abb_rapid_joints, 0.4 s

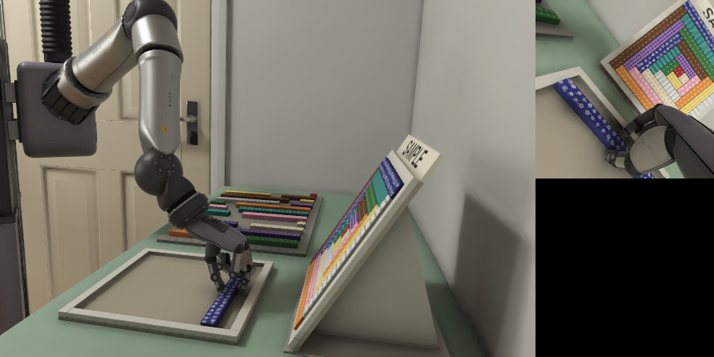R joints 141 45 -65 99 -69 39 51, 252 -610 19, 5 -4 -100, 78 -62 7, 10, tips 12 24 105, 13 57 105, 5 38 53, -9 36 47. Torso joints 719. Base. Camera 18 -1165 302, 46 87 -19, 89 -46 3
MoveAbsJ [141.5,45.3,-65.3,99.4,-68.7,39.2,50.9], vmax, fine, tool0;
g_MoveTo 10.2;
Set_thumb [12.3,24.3,104.6];
Set_index [12.6,56.6,105.4];
Set_middle [5.4,37.7,52.9];
Set_ring [-8.5,36.0,47.2];
Set_torso [719.1];
Set_base [0.0,0.0,0.0];

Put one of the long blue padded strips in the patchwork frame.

MoveAbsJ [143.3,48.2,-64.4,98.9,-58.8,43.1,40.1], vmax, fine, tool0;
g_MoveTo 18.7;
Set_thumb [12.5,17.4,104.6];
Set_index [12.6,61.6,105.4];
Set_middle [5.4,35.7,58.9];
Set_ring [-8.5,34.7,53.0];
Set_torso [720.0];
